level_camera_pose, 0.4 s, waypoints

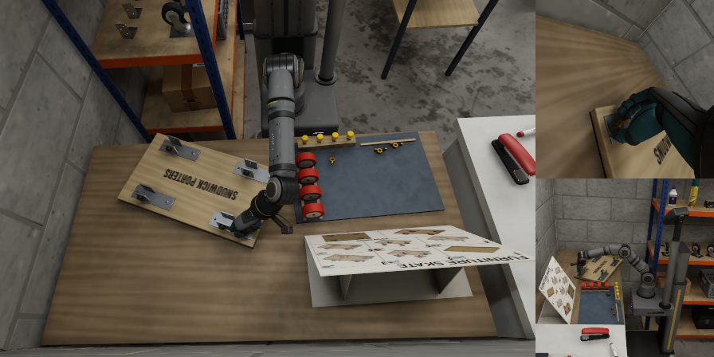R -100 842 250, 0 100 0, -97 0 -24, 26, tips 11 20 104, 20 60 106, 5 58 104. Base. Camera 890, -5 90 44, 100 5 0
R475711313500600500403500476026t500500500i500500500m500500500 B500500500

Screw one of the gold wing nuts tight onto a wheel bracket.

R478700316500600500419500442039t512494499i500506500m498508500
